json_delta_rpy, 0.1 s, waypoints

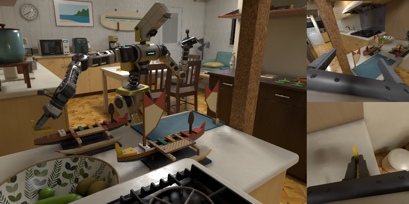R 80 -857 876, -27 -65 -71, -92 38 1, 7. L 310 238 1211, 57 -82 -7, -77 -50 -38, 110. Base. Camera 1042 -1322 1276, -54 79 -29, 82 57 0

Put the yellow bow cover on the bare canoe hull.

{"right": {"position": {"x": -4.6, "y": -6.6, "z": -14.0}, "rotation": {"roll": -0.1, "pitch": -0.2, "yaw": 0.3}, "grip": 0.00}, "left": {"position": {"x": 0.8, "y": -0.9, "z": -0.2}}}
